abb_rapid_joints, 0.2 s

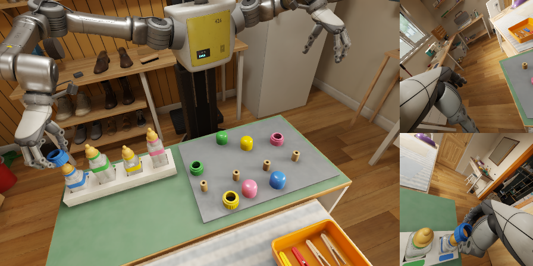R joints 75 116 -87 91 -94 51 -140, 485 -686 1019, 0 0 -100, 76 -65 0, 40, tips 14 23 134, 26 79 135, 7 80 135, -11 46 60. L joints 80 77 -57 143 72 -98 98, 530 241 1096, 0 0 -100, -96 -29 0, 104, tips 9 10 133, 25 -112 135, 7 -113 135, -11 -113 131. Torso joints 665. Base. Camera 1024 -445 1413, -70 26 -66, 42 90 -9
T_ROB_R: MoveAbsJ [75.3,115.9,-86.8,91.5,-93.8,50.6,-139.9], vmax, fine, tool0;
T_ROB_R: g_MoveTo 40.4;
T_ROB_R: Set_thumb [14.1,23.2,133.7];
T_ROB_R: Set_index [25.7,79.3,135.2];
T_ROB_R: Set_middle [7.0,80.3,135.1];
T_ROB_R: Set_ring [-11.2,46.3,60.2];
T_ROB_L: MoveAbsJ [79.5,77.4,-56.6,143.0,71.6,-98.0,98.0], vmax, fine, tool0;
T_ROB_L: g_MoveTo 103.7;
T_ROB_L: Set_thumb [8.8,9.9,133.1];
T_ROB_L: Set_index [24.9,-112.5,134.8];
T_ROB_L: Set_middle [6.5,-112.6,135.3];
T_ROB_L: Set_ring [-11.4,-113.3,131.3];
Set_torso [664.9];
Set_base [0.0,0.0,0.0];

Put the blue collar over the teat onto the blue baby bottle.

T_ROB_R: g_MoveTo 25.7;
T_ROB_R: Set_thumb [14.8,35.6,131.3];
T_ROB_R: Set_index [24.9,73.2,133.9];
T_ROB_R: Set_middle [6.7,74.2,133.4];
T_ROB_R: Set_ring [-11.1,45.5,60.8];
Set_base [0.0,0.1,0.0];
